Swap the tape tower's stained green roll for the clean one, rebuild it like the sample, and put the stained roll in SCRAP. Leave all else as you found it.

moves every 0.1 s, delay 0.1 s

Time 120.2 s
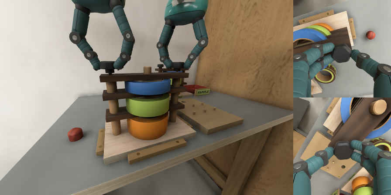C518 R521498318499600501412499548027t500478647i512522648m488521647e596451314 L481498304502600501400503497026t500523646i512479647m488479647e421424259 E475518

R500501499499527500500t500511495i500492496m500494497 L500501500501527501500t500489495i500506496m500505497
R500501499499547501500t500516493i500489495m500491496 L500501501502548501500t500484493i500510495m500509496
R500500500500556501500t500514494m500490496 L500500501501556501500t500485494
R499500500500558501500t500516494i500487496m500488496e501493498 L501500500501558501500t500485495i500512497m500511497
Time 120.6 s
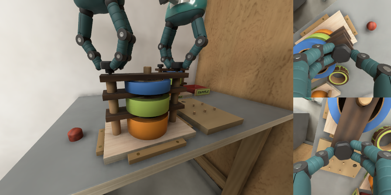C518 R521498318499600500438499579025t500479645i512522647m488521646e596450314 L481498304502600502407502537025t500522645i512479646m488479646e420427260 E475518

R499500501500558501500t500511496i500490497m500492497 L501500500501558501500
R500499501500558501500t500513496i500490497m500491498 L501500500502558501500
R500500501499559501500t500514495i500489496m500490497 L501500500502559501500t500484494e497510503
R500500501499559501500t500517494i500488496m500489497 L501500500501559501500
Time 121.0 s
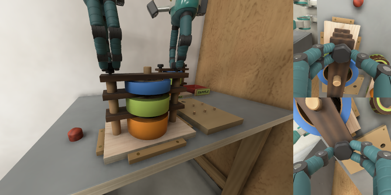C518 R521498318499600501521499598025t500478645i512521647m488521646e596448314 L482498304503600502469499595025t500522645i512480646m488480646e418434262 E475518

R500500501500559501500 L501500499501558501500
R500500501500559500500e500495500 L500500499502558501500
R500499501499558500500 L500500499502558501500
R501499501499558501500 L500500499501558501500e498508502
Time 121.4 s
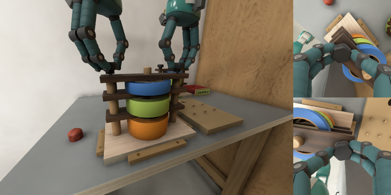C518 R521498318499600501589500545025t500478645i512520646m488520646e596447313 L482498304503600501554497584025t500522645i512480647m488480646e417439264 E475518

R501500501500558501500 L500500499501558501500
R501500501500558500500e500494498 L500500499502558501500
R501500501499558500500 L500500499502558501500
R501499501499558501500 L500500499501558501500
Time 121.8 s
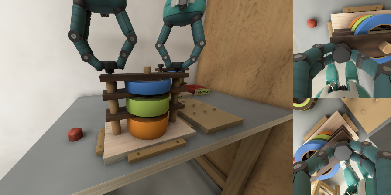C518 R520498319500600501587501450025t500478646i512520646m488520646e595444313 L482498304502600502600498501024t500522645i512480647m488480646e416444265 E475518

R501499501500558501500 L500500500501558501500
R501500501500559500500e501494497 L500500500501559501500e499507501
R501500500500559501500 L500500499502559501500t500489496i500508497m500506498
R501499500500558501500 L500500500502558500500
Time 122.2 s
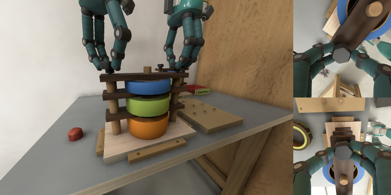C518 R521498319499600501527501404025t500479645i512520646m488520646e596443312 L482498304502600501572499431024t500522645i512480647m488480646e416447266 E475518

R501500500499558501500 L500501500501558501500
R501500500499559501500t500514495i500490497m500491497e501496498 L499500500501559501500
R501499500499558501500t500512496i500492498m500492498 L500500500501558501500
R500500500499554500500 L500500500501554501500i500509497m500508498
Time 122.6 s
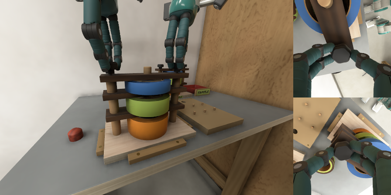C518 R521498319499600501442500418025t500479645i512521646m488521646e596442311 L482498304502600502491502400025t500522645i512479647m488479646e415450267 E475518

R500500500499534500500 L500500500501534500500
R500499500500512500500 L500500500500512500500t500488496i500510497
L501500500500502500500
hold
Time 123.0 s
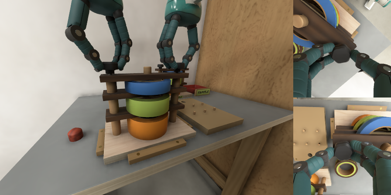C518 R521498319500600500409500458025t500479645i512521647m488521647e596441311 L482498304503600501443503418025t500521645i512479647m488479646e415452267 E475518

Lt500487496i500511497m500510497
R500500500 Lt500485495i500512496m500511497
R500500500500499500500t500506498i500496499m500496499 Lt500492498i500506499m500505499
R500499500t500499500i500500501m500499500 L500500500500499500500t500500499i500499500m500499500
R500499500500497500500t500498500i500502500m500502500 L500500500500496500500t500502500i500498500m500498500
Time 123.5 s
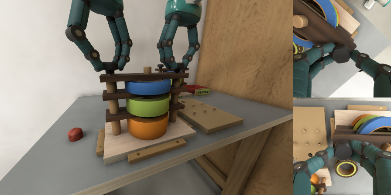C518 R521498319500600501410500457026t500478646i512521647m488521647e596441311 L482498304502600501443502418025t500522645i512479647m488479646e415452267 E475518

R500499500500493500500t500498500i500503500m500503500 L500500500500493500500t500503500i500497500m500497500
R500500500500479500500t500497500i500504500m500504500e501498499 L500500500500480500500t500503500i500496500m500496500e500494499
R500500500500460500500t500495500i500505500m500506500 L500500500499460499500t500504500i500495500m500496500
R500500500501447499500m500504500 L500499500499446499500
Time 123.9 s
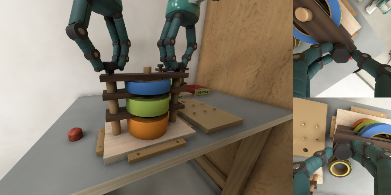C518 R521498319499600500423500437033t500475646i512525647m488525647e596441311 L482498304502600502465502406033t500525645i512476647m488475647e415451267 E475518

R500500500501443499500i500502500m500502500 L501500500499443499500m500498500
R500500500501442499500 L501500500499443499500t500501500
R500500500500442499500e500502501 L500500500499442499500t500501500e501490498
R499500500500442499500 L500499501499442499500
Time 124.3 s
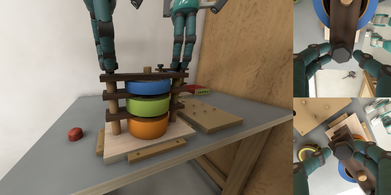C518 R521498319499600501498501400039t500471646i512528647m488528647e596443312 L482498304502600502548500412038t500528645i512473647m488473647e415449266 E475518

R499500500501443500500 L500499501499442499500
R500501500501442500500 L500500501499442499500
R500500500501442499500e499503501 L500500500499442499500
R500500499501442499500i500500499 L500500500498442498500
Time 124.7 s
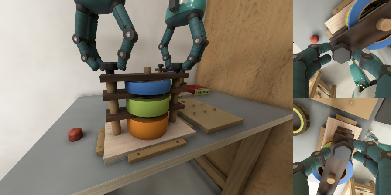C518 R521498319499600501575501434039t500471646i512528647m488528647e596444312 L482498304502600502598498481039t500528645i512473647m488473647e416445265 E475518

R500500499500442499500 L500500500499443498500e501489497
R500500499500442499500 L500500501499442499500
R500500499501442499500e500503502 L500500501498442499500
R500500499501442499500 L499500501498442499500
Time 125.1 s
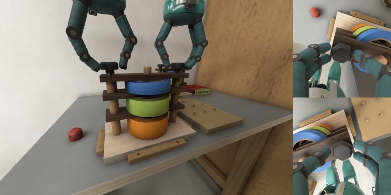C518 R521498318500600501596500527039t500471646i512528646m488528647e596446313 L482498304503600501570497572039t500529645i512473647m488473647e416440264 E475518

R500500500500442499500 L499499500499442499500
R500500500500443500500e501502500 L500500500499442499500e504487497
R500500500501443500500 L500500500498442499500
R501500500501442500500 L499499500498442499500
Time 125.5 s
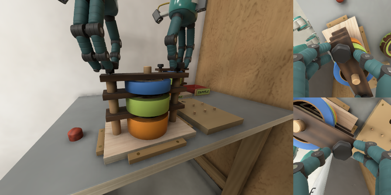C518 R521498318499600500551500586039t500471646i512528646m488528647e596447314 L482498304503600502500498600039t500529645i512473647m488473647e417435263 E475518

R501500500500442499500 L499499500499443499500
R501500500501442499500e500501500 L500500500499442499500
R500500500501442499500 L500500499498442499500
R501500500501442499500 L500500499498443499500
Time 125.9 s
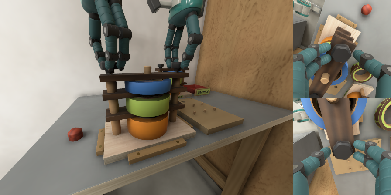C518 R521498318499600501456499590039t500471646i512528646m488528647e596449314 L481498304502600502417501555039t500529645i512473647m488473647e419429260 E475518

R501501500500442499500 L500501499499442499500
R500500501500456499500 L500500500499455499500e505486494
R500500500500479500500 L500500500499479499500
R500500500500494500500 L500500500500495500500
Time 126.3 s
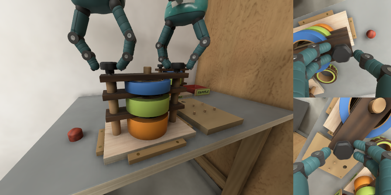C518 R521498318499600501412499548039t500471646i512528646m488528647e595452315 L481498304503600501400503497039t500529645i512473647m488473647e421425259 E475518

hold
R500500500
R500500500500501500500t500509500i500492500m500491500 L500500500500501500500t500492500i500509500m500508500
R500500500500502500500t500513500i500488500m500487500 L500500500500502500500t500488500i500513500m500512500
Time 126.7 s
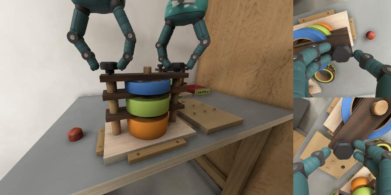C518 R521498318499600501411499546039t500472646i512527646m488528647e596452315 L481498304502600502400502495038t500528645i512473647m488473647e421424259 E475518

R500500500500504500500t500513499i500488500m500487499 L500500500500503500500t500488500i500513500m500512500
R500500500500505500500t500502499i500499500m500498499 L500500500500504500500t500500499i500501499m500500499
R500500499500517500500t500507497i500496498m500495498 L500500500500517500500t500494497i500504497m500503498
R500500499500538501500t500513494i500491496m500491496e502495498 L500501501501539501500t500488494i500509495m500507496
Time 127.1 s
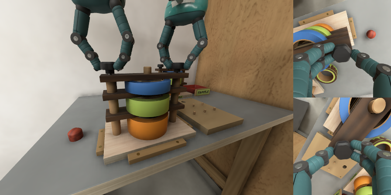C518 R521498318499600501416499554027t500478646i512523648m488522648e596452315 L481498304503600501400503503027t500523646i512479648m488479647e421424259 E475518

R499500500499553501500t500516493i500487495m500487495 L500500501502553501500t500485494i500511495m500510496
R499499500499558501500i500488496 L500499500502557501500i500511496
R499499500500558501500t500514495i500489497m500489497e501493498 L500499500501558501500t500486495i500512496m500510497
R499499500500558501500t500512497i500492498m500492498 L501499500501559501500i500512497
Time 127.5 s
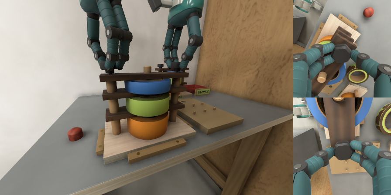C518 R521498318499600501489499599025t500479645i512521646m488520646e596449314 L481498304503600501440501580025t500522645i512479646m488480646e418431261 E475518

R500499501499558501500t500513496i500491498m500491498 L501499500502558501500
R500499501499559501500t500512496i500492498m500492498 L500500500502559501500
R500499501500559500500t500513495m500491497e500493499 L500500500502558501500
R500499501500558500500t500515495i500490497m500490497 L500500500501558501500
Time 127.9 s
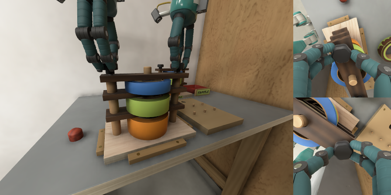C518 R521498318499600500561500579025t500478646i512521647m488520647e596448314 L482498304503600501513498599025t500522645i512480646m488480646e417436263 E475518

R500499501499558501500t500517494 L500500500501558501500e500507503
R501499502499558501500t500517493i500489496m500489496 L501500500502558501500
R501499502500559500500e500493498 L500499499502558501500
R501500501500558500500 L500500499502558501500
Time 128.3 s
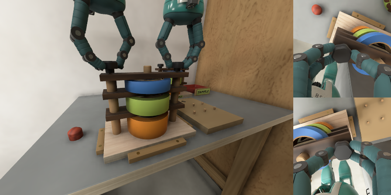C518 R520498318499600500600501503025t500478646i512521646m488520647e596446313 L482498304502600501585497553025t500522645i512480646m488480646e416440264 E475518

R501499501500558501500 L500500499502558501500
R502499501499558501500 L500500499501558501500
R502499501499558501500 L500500499501559501500
R502499500499559500500e501495498 L500500499501559501500
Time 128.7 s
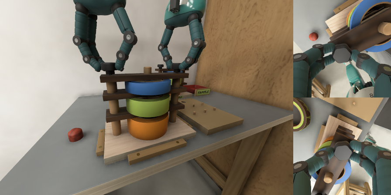C518 R521499319499600501566501425025t500479646i512521646m488520647e596445312 L482499304502600501595498468025t500522645i512480646m488481646e416445265 E475518

R502499500499559500500 L500500499501558501500
R502499500499559501500 L500500499501558501500
R502499499500558501500e500494497 L499500499501559501500
R501499499500558500500 L499500499501559501500e499505501
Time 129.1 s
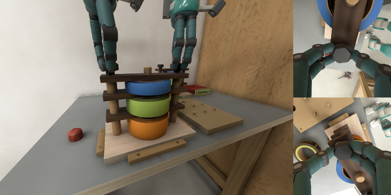C518 R521499319499600500483500401025t500479645i512521646m488520647e596443312 L482499304502600501536501407025t500522645i512480647m488481646e416449266 E475518

R501499499499559500500 L499500499501558501500
R501499499499558501500 L499500499501558501500
R501499499500545501500t500512496i500492498m500492498 L499500499501545500500
R500499499500522500500 L500500500501522500500
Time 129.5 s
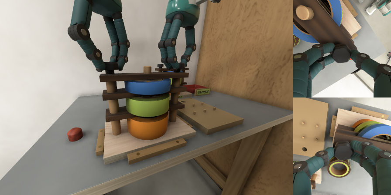C518 R521498319499600501415500448025t500479645i512521646m488520647e596441311 L482498304502600501453502412024t500521645i512479647m488480646e415451267 E475518

R500499499
hold
hold
R500499499500499500500t500506498i500496499m500495499 L500499499500499500500t500493498i500506498m500505499
R500498500500498500500t500501500i500499500m500499500 L500499499500498500500t500499500i500501500m500501500
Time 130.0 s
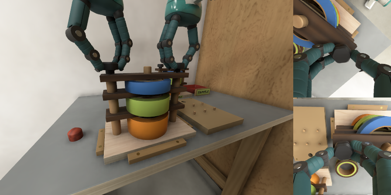C518 R521498319500600501409500458025t500479645i512522646m488521647e596441311 L482498304503600502443503418025t500521645i512479647m488480646e415452267 E475518

R500498500500495500500t500499500i500501500m500501500 L500499500499495500500t500502500i500499500m500499500
R500499500500488500500t500497500i500503500m500503500 L500499500499488500500t500503500i500497500m500498500
R500500500500470500500t500496500i500504500m500504500e499500500 L500500499500470500500t500504500i500496500m500497500
R500500500501452499500t500494499i500505499m500506499 L500500499499452499500t500505500i500494500m500495500
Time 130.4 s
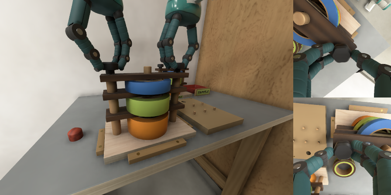C518 R521498319499600501414500449030t500477646i512524647m488523647e596441311 L482498304502600501451502413029t500524645i512478647m488478647e416452267 E475518

R500500500501444499500t500496500i500503500 L501500500499444499500t500503500i500496500m500495500
R499500500500442499500i500501500m500502500 L501500501499442499500m500497500e501490498
R499500500500442499500 L501500500499442499500
R500500500501442500500 L500499500499442499500
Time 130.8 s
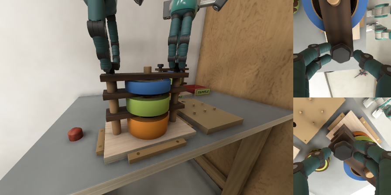C518 R521498319500600500476500403039t500472646i512528647m488528647e596442312 L482498304502600501528501404038t500528645i512473647m488473647e416449266 E475518

R500501500501442500500e501503500 L500500500499442499500
R500500500501443499500 L500500501499442499500
R499499499501442499500 L500500501499442498500
R499500499500442499500e499502501 L500500501499442499500e501489497
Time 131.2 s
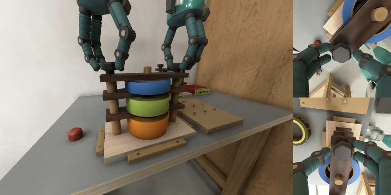C518 R521498319499600501559501419039t500472646i512527647m488528647e596444312 L482498304502600502592499460038t500528645i512472647m488473647e416445266 E475518

R500500499500442499500 L500500500498442499500
R500500499501442499500 L500499500498443499500
R500500500501442499500 L500500501499442499500
R500500500500442500500 L500499501499442499500
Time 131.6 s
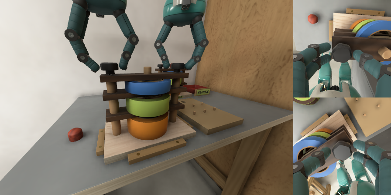C518 R521498319500600501600500494039t500472646i512527647m488527647e596446313 L482498304502600501589497545038t500528645i512472647m488473647e416442265 E475518

R501500499500442500500e501502500 L499500500499442499500e502487496
R501500499501442499500 L499500500499442499500
R500500499501442499500 L499499500499442499500
R500501500500442499500 L499500500498442499500
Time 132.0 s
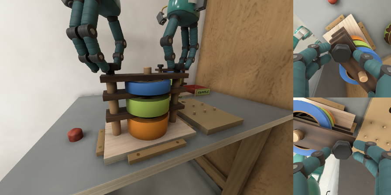C518 R521498318499600501568500573039t500472646i512527647m488527647e596448313 L482498304502600502522498598038t500528645i512472647m488473647e417437263 E475518

R501500501500443499500e502501500 L500500500498443499500
R501499500501443500500 L500500500499443499500e504486496
R501499499501442500500 L500500499499442499500
R501500500501442499500 L500499499499442499500
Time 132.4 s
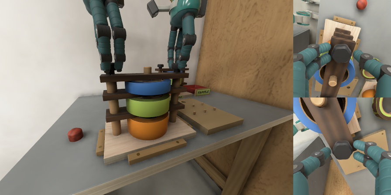C518 R521498318499600500488499599039t500472646i512527647m488527647e596449314 L482499304502600501439500579038t500528645i512472647m488473647e418432261 E475518

R500501501500442499500 L499500500498442499500
R500500501500446499500 L500500500499446498500
R500500500500467499500 L500500500500467499500
R500500499500488500500 L500500499500488500500e503493497
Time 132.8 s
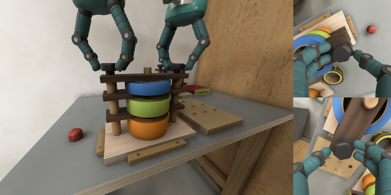C518 R521498318499600500417499556039t500472646i512527647m488527647e596452314 L481499304503600502400503506038t500528645i512472647m488473647e420426259 E475518

Re500497499 L500500500
hold
hold
R500500500500501500500t500505500i500496500m500495500 L500500500499502500500t500496501i500505500m500505500
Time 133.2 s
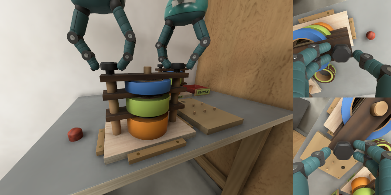C518 R521498318499600500411499546039t500472646i512527647m488527647e596451314 L481498304502600502400503495038t500528645i512472647m488473647e421424259 E475518

R500500500500502500500t500513500i500488500m500487500 L500500500500503500500t500489501i500513500m500512500
R500500500500504500500t500513500i500488500m500487500 L500500500500504500500t500488500i500513500m500512500
R500500500500509500500t500505500i500495500m500498499 L500500500500508500500t500498499i500502499m500501499
R500501500500528500500t500505497i500497498m500495497 L500500500501527501500t500494496i500504497m500504497
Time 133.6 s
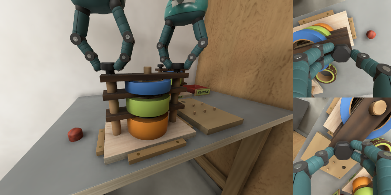C518 R521498318499600500414499551027t500478647i512522648m488522649e596451314 L481498304503600501400503501026t500522647i512479648m488479648e421425259 E475518

R500501500500547500500t500511494i500493496m500490495 L500500500501547501500t500488494i500508495m500508496
R500500500500556501500t500513494i500491496m500488496 L500500501501556501500t500485494i500511496m500511496
R500500500500558501500t500512495m500490497e503495498 L500500500501558501500
R500499500499559501500t500513495i500491497m500489497 L501499500502559501500t500486495i500511497m500511497
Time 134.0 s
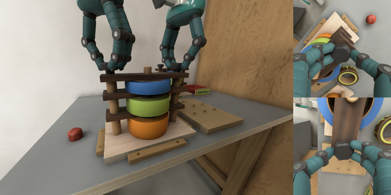C518 R521498318500600501457499590026t500479645i512521646m488521647e596450314 L481498304503600501417501556025t500521645i512479646m488479646e419429261 E475518

R500499501499559501500t500514495i500490497 L501499500502559501500
R500499501500558501500e501493498 L501500500501558501500
R500499501500558501500 L501500499501558501500i500510497
R500499501499559501500 L500499499502558501500e497509502
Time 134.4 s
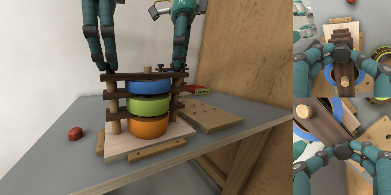C518 R521498318499600501542500591025t500479645i512521646m488521647e596448314 L482498304503600501491499600024t500521645i512480646m488479646e417435263 E475518

R501499501499558501500 L500500499502558501500
R501499501500558500500 L500500499502558501500
R501499501500559500500 L500500499502559501500
R501499501499559501500e501494498 L500500499502558501500e499507502
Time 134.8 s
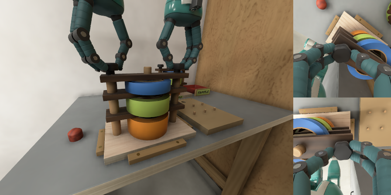C518 R521498318499600501597501525025t500478645i512520646m488520646e596447313 L482499304503600501571497570025t500522645i512480646m488480646e416441264 E475518

R501499501499558501500 L500500499501558501500
R501499501500558501500 L500500499501559501500
R501499500500559500500 L500500499502559501500
R501499500499559501500e502494497 L500500499502558501500
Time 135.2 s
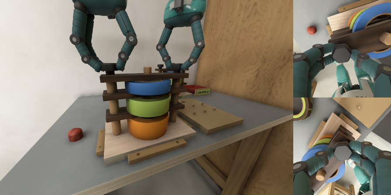C518 R521499319499600501573501432025t500478645i512520646m488520647e596445313 L482499304502600501598498478024t500522645i512480646m488480646e416446266 E475518

R501499501499558501500 L500500499501558501500
R501499500500558501500 L500500499501558501500
R501499500500558501500 L499500499501558501500
R501499500499558501500e501494498 L499500499501558501500e498503500
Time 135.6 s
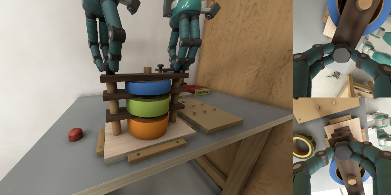C518 R521499319499600501505501400025t500478645i512520646m488521647e596443312 L482499304502600501555500417024t500522645i512480646m488480646e416449266 E475518

R501499500499558500500 L499500499501558501500
R501499500500558500500 L499500500501558501500
R500499500500555501500 L499500500501555501500
R500499500500534501500 L500500500501534500500
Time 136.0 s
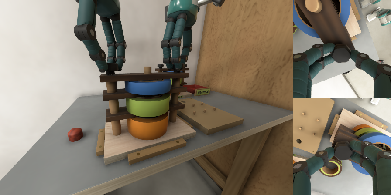C518 R521498319500600501420500440025t500479645i512521646m488521647e596441311 L482499304502600501461502408024t500521645i512480646m488480646e416452267 E475518

R500499500500512500500
R500499500500502500500 L500500500500502500500
hold
hold
